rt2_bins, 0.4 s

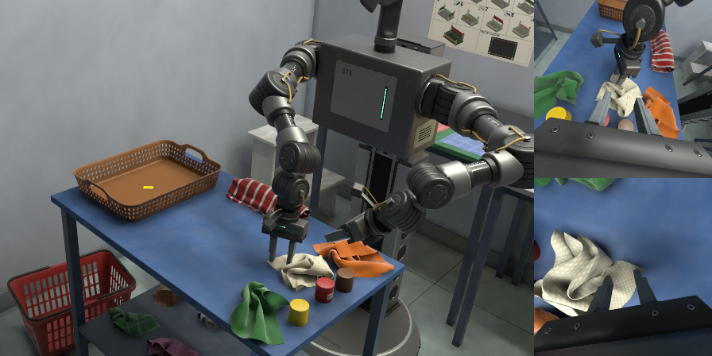R 564 97 17, 11 4 -99, 37 -93 0, 37. L 551 250 169, 0 -77 -64, -100 1 0, 40. Base. Camera 1591 918 947, -67 -58 -47, -68 73 7

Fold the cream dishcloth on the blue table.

0 128 128 125 128 128 128 169 128 128 128 128 128 128 162 128 128 128
